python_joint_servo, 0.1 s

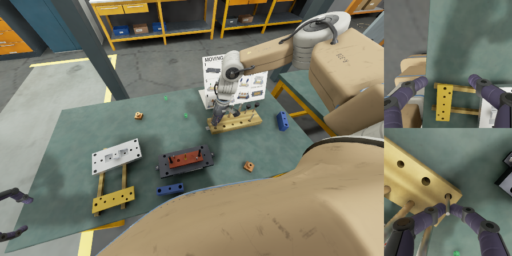R joints 94 38 -121 94 -61 0 32, 393 -314 87, 0 0 -100, -40 92 0, 3, tips 0 -11 146, 0 9 146. L joints 111 71 -118 123 -79 1 -40, 288 419 172, 0 0 -100, 100 0 0, 59, tips 0 38 146, 0 -38 146. Torso joints 614. Base. Head -24 56. Camera 81 -29 631, 51 -23 -83, -41 -91 0
right.servo_j([1.637, 0.670, -2.105, 1.649, -1.068, 0.008, 0.555])
right.gripper.move(0.003)
right.move_thumb(0.000, -0.011, 0.146)
right.move_index(0.000, 0.009, 0.146)
left.servo_j([1.934, 1.247, -2.064, 2.140, -1.379, 0.013, -0.704])
left.gripper.move(0.059)
left.move_thumb(0.000, 0.038, 0.146)
left.move_index(0.000, -0.038, 0.146)
torso.move(0.614)
base.move(0.000, 0.000, 0.000)
head.move(-0.426, 0.976)

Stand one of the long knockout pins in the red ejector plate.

right.servo_j([1.649, 0.674, -2.101, 1.660, -1.078, 0.012, 0.560])
right.gripper.move(0.000)
right.move_thumb(0.000, -0.002, 0.142)
right.move_index(0.000, -0.004, 0.140)
left.move_thumb(0.000, 0.039, 0.146)
